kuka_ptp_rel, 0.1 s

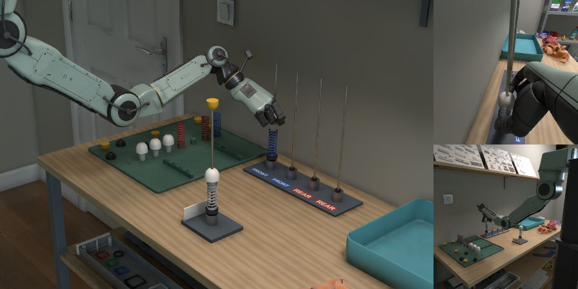R joints -7 45 64 -41 -83 103, 863 -43 166, 53 0 -85, 1 -100 0, 17, tips 22 31 129, 23 80 131, 8 54 76, -13 52 67. Torso joints 644. Base. Camera -289 -1628 947, 47 79 -40, 86 -51 1

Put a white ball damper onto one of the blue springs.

PTP_REL {A1 0.00, A2 -0.30, A3 -0.67, A4 -0.09, A5 0.73, A6 0.64}
GRIP(1.4)
